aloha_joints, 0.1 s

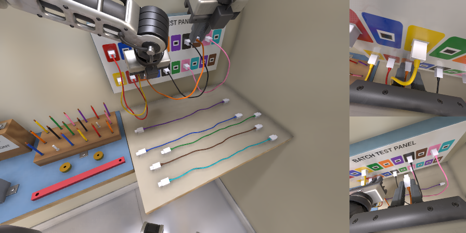R joints 122 20 -99 89 95 -63 43, 533 15 288, 54 31 -79, 50 -87 0, 15. L joints 126 26 -124 107 -104 79 -68, 522 175 170, 56 36 -75, 55 -84 0, 15. Torso joints 372. Base. Head 9 46. Camera 121 12 397, 69 11 -71, 15 -99 0
[2.204, 0.452, -2.170, 1.874, -1.813, 1.372, -1.187, 0.13, 2.135, 0.353, -1.732, 1.554, 1.663, -1.107, 0.742, 0.13, 0.372, 0.000, 0.000, 0.000, 0.153, 0.796]

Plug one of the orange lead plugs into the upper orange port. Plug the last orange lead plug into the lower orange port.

[2.205, 0.452, -2.170, 1.878, -1.813, 1.375, -1.184, 0.00, 2.136, 0.354, -1.732, 1.556, 1.662, -1.107, 0.744, 0.00, 0.372, 0.000, 0.000, 0.000, 0.151, 0.793]
